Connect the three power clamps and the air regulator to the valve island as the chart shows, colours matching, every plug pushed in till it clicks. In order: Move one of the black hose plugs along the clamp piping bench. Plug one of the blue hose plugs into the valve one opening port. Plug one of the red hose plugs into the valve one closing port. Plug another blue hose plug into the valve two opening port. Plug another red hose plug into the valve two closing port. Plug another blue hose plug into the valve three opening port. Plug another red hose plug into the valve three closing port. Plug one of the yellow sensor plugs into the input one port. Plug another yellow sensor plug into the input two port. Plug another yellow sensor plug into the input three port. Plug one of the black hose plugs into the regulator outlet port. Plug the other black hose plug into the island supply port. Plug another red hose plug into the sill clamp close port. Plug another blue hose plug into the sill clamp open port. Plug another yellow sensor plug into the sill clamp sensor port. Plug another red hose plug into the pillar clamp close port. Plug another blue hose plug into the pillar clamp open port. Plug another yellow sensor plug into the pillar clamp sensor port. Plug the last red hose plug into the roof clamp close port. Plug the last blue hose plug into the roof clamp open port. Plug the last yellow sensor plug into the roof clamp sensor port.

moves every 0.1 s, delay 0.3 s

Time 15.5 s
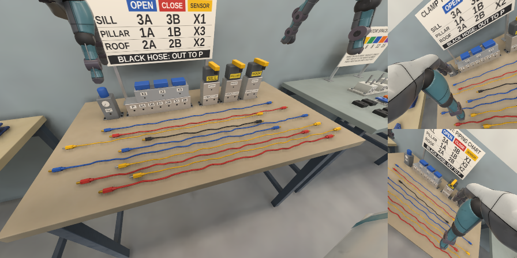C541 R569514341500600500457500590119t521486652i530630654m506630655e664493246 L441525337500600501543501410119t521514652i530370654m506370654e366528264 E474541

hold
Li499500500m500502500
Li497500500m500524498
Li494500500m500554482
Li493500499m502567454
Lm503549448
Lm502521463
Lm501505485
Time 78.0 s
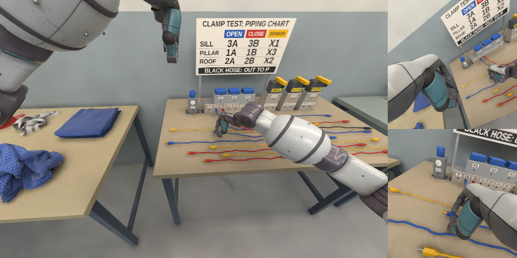C540 R531625393464593503508500600000t524541633i527569636m509554585e634594286 L484526357500600501507501400013t524466633i526419635m508445593e389532314 E496540

R509494518496519501500t501508497i502492496m500501498
R509494517496519501500m500501498
R510495517496518501500
R511496516496518501500i501492495
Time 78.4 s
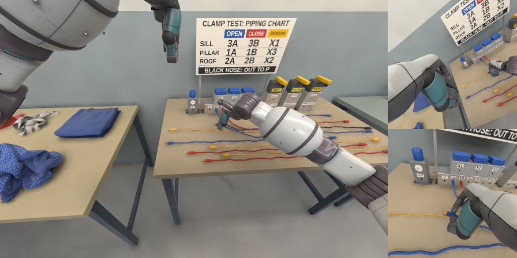C540 R535621400463593507534506594000t524542633i528569636m509555580e629594292 L484526357500600500507500400013t524466633i526419635m508445593e389531314 E496540

R511496516496519501500
R512497514496519501500e486497513
R513497513496519501500e487496512
R514498512496518501500e488497511
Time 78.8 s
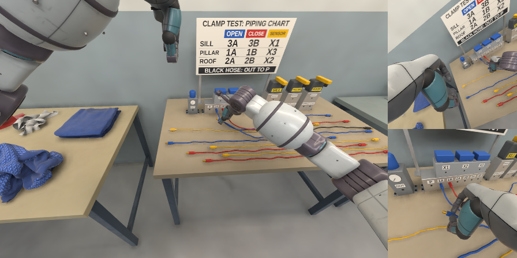C540 R540619407463592511557513581000t525542633i528569636m509555579e623595297 L484526357500600501507501400013t524466633i526419635m508445593e389531314 E496540

R515498511496518501500
R517500511496518501500
R518500510496519501500
R519501508496519501500t500506497i501493496
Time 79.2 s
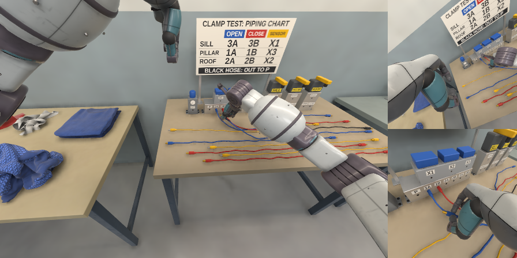C540 R545618413464592515576519563000t525542633i528569636m509555579e618594302 L484526357500600501507501400013t524466633i526419635m508445593e389531314 E496540

R519503508496518501500t500507497i501492496
R520505509496518501500i501492495
R517509512496518501500e486496511
R514512516496518501500
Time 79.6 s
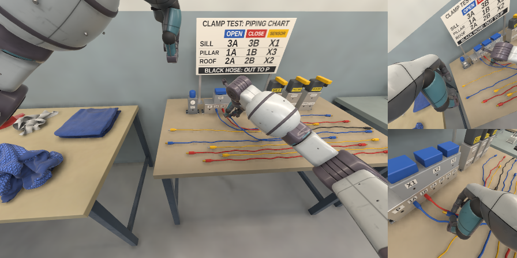C540 R553618417466592519589524539000t524542633i528569636m509555579e613594306 L484526357500600501507501400013t524466633i526419635m508445593e389531314 E496540

R510515522496516500500
R505515525497512500500
R501511524499507500500
R500506519
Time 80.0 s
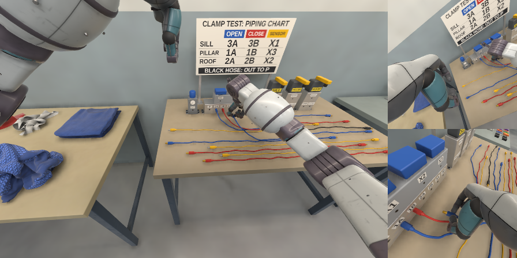C540 R560623423469593522595528514000t524542633i527569636m509555579e607593310 L484526357500600501507501400013t524466633i526419635m508445593e389531314 E496540

R499501511
hold
R500500500t501506497i502493496
Rt500504498i501495497
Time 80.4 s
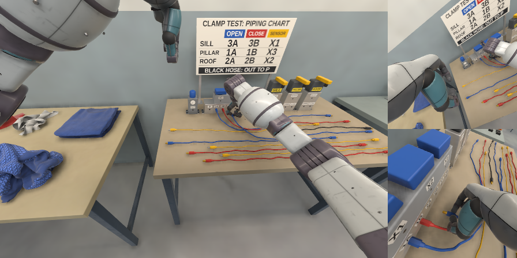C540 R561627432471593522596529505000t524542633i527569636m509555579e598591315 L484526357500600500507500400013t524466633i526419635m508445593e389531313 E496540

Rt500503499i501496498
Rm500500501
hold
hold
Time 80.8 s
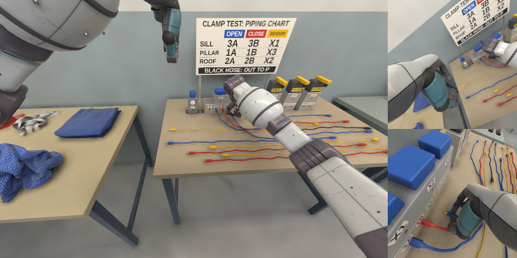C540 R561627432471593523596528505000t524541633i528569636m509555579e597591316 L484526357500600501507501400013t524466633i526419635m508445593e389532314 E496540

R499499506500502500500
R499498512500504500500
R498498518
R498499521
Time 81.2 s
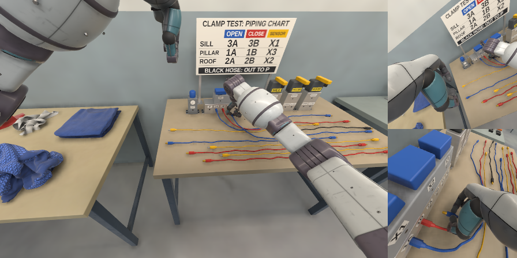C540 R561627432471593523596528505001t524541634i528569636m509555580e597591316 L484526357500600500507500400013t524466633i526419635m508445593e389532314 E496540

R498500518t501504498m500500501
R499499513t501505498i501495497m499500500
R500500509t501506497i501494496m500500499
R500500508t500504498i500496497
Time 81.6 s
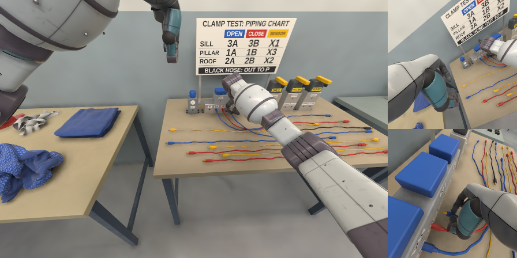C540 R560626440472593523596529502001t524541634i528569636m509555580e591588320 L484526357500600500507500400013t524466633i526419635m508445593e389531313 E496540

R499499506t501504498
R499499505t502505498i501495497
Ri501494497
Rt502506498i501493497
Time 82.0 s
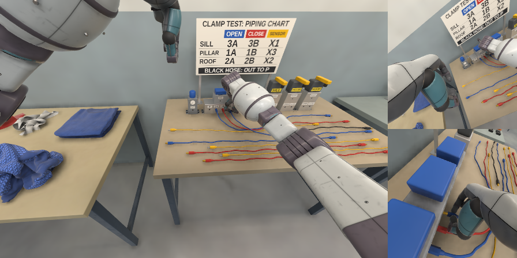C540 R560626444472593524596529502001t523541633i527570636m509555579e587585323 L484526357500600501507501400013t524466633i526419635m508445593e389532314 E496540

Rt503507497i502492496
Rt503508497
Rt503509496i502491494
R499498500t502510496i501490494e502496501
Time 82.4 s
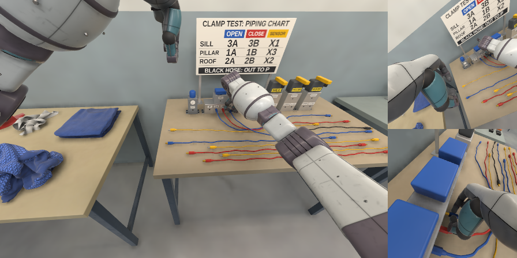C540 R560626444472593524596528502000t523541633i527569636m509555579e586585323 L484526357500600501507501400013t524466633i526419635m508445593e389532314 E496540

R500497500t502511496
hold
R501500500i502489494
R501502500t502507497i502492495
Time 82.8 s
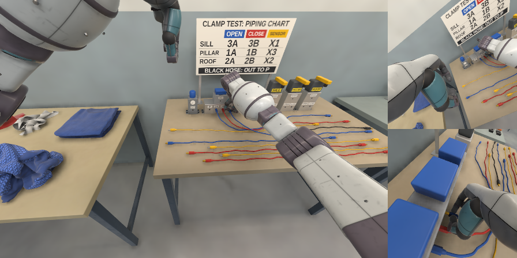C540 R560626444472593524596528502000t524542633i527569636m509555579e587584323 L484526357500600501507500400013t524466633i526419635m508445593e389532314 E496540

R502503500t501504498i501494496m500501499
R501503500
R500503501
R498502500i501495497
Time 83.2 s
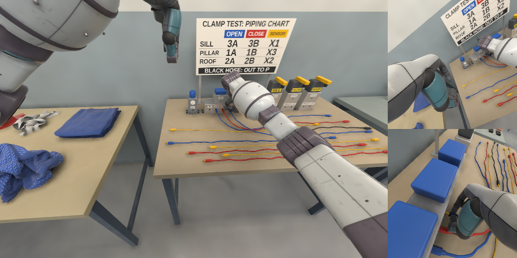C540 R560626444472593524596528502000t524542633i527569636m509555579e587584323 L484526357500600501507500400013t524466633i526419635m508445593e389532314 E496540

R497501500
R497499500
R498498500
hold
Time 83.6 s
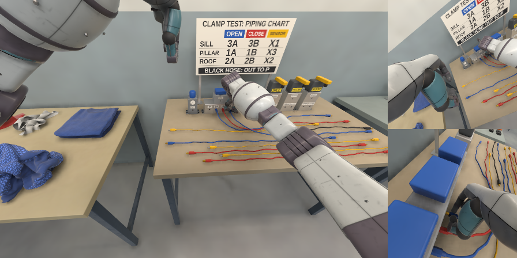C540 R560627444472593524596528502001t524541633i527569636m509556578e587584323 L484526357500600500507500400013t524466633i526419635m508445593e389532313 E496540

R499497501
R500497501
Rt501505498i501494496
R500500502t501506498i501493496
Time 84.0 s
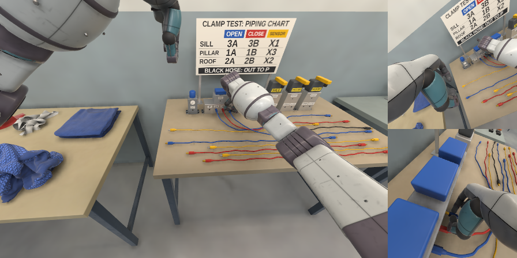C540 R559626444472593524596528502001t524542633i527569636m509556578e586584323 L484526357500600501507500400013t524466633i526419635m508445593e389532314 E496540

R500501504t502507497i502492495
R500501504t502508497i502491495
Rt502509496i502490494
R500499502t502510496i502488493
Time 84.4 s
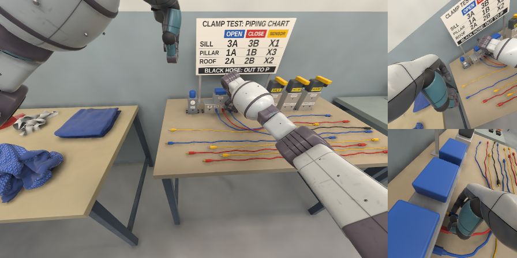C540 R560626445472593524596528502001t524542633i527570636m509556578e586584323 L484526357500600501507501400013t524466633i526419635m508445593e389532314 E496540

hold
hold
R499499504t502515493i503484490m500499501
R499499507t503518491i504481488
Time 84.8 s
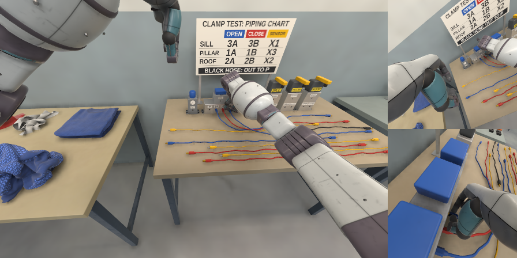C540 R560626445472593524596528502000t524542633i527570636m509556578e585583324 L484526357500600501507501400013t524466633i526419635m508445593e389532314 E496540

R499499508t503519491i504480487
R498498508
R499498508
R499499508
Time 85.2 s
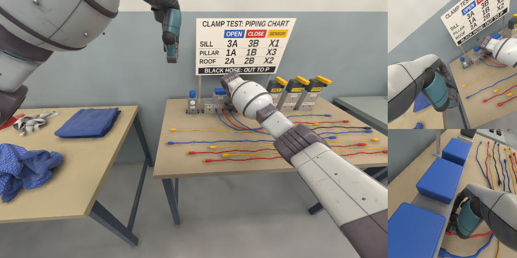C540 R560627446472593523596529501000t524543633i528570636m509555579e584583324 L484526357500600501507501400013t524466633i526419635m508445593e389532314 E496540

hold
hold
hold
Rt502509496i502489494
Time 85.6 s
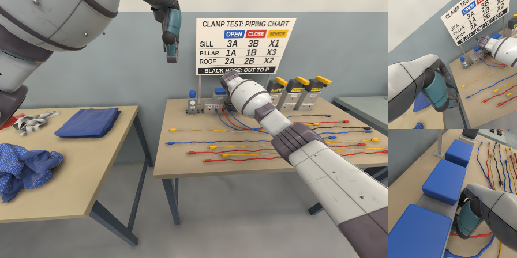C540 R559627448472593524596529502000t523544633i527570637m509555579e582582325 L484526357500600501507501400013t524466633i526419635m508445593e389532314 E496540

R500499503t500499500i500499500
R500499502i500501500
R500498500
R501493496t500499500i500501499
R503487490t500498500i500501499
R502480479501496500500t500495500i499504499m500500501
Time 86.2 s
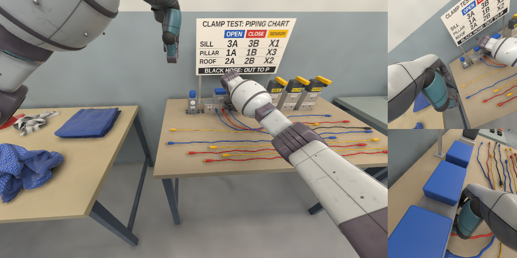C540 R560626448472593524596528502000t522543633i527571637m509555579e582581325 L484526357500600501507501400013t524466633i526419635m508445593e389532314 E496540

R500479468501492499500t501492500i499509499m500499506e538511483
R494482459502487499500t501491501i499509499m500500507e544515477
R487488456503483499500t501495500m500500507e542517475
R482494457503480498500t501499500m500500507e537516474
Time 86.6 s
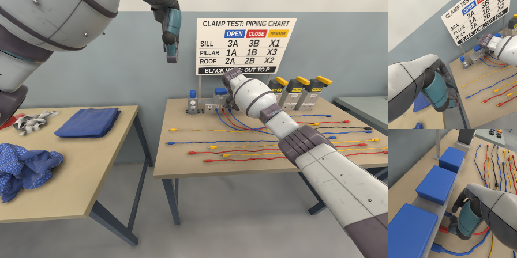C540 R560620442472593524596528505005t522540633i526575637m509555580e588583323 L484526357500600500507500400013t524466633i526419635m508445593e389532313 E496540

R480497460503480498500m500499506e532513476
R480498463503480499500m500500505e528510478
R481499464503480499500i500499500e526508479
R482500466503480499500e525506480
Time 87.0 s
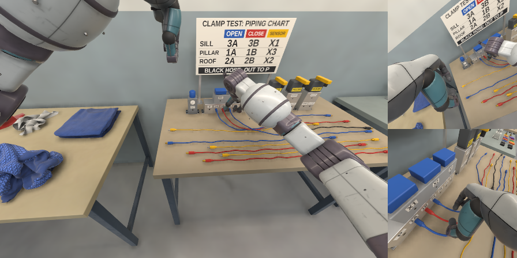C540 R554615425470593522593523529014t524534633i526582636m509555589e605589313 L484526357500600500507500400013t524466633i526419635m508445593e389532314 E496540

R482500466503480499500
R482501467503480499500
R481500468503480499500
R482501469503480499500
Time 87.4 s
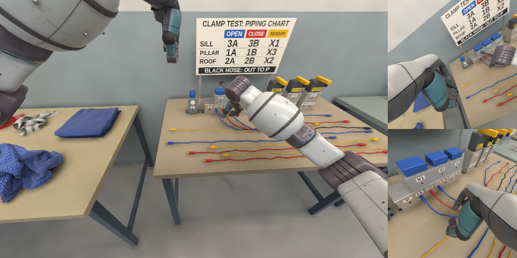C540 R546615410467592519582519555013t524534633i526582636m509555593e616593304 L484526357500600500507500400013t524466633i526419635m508445593e389531314 E496540

R482501469503480499500
R482501468504481499500e519498484
R480502468504481499500
R480503468503480499500
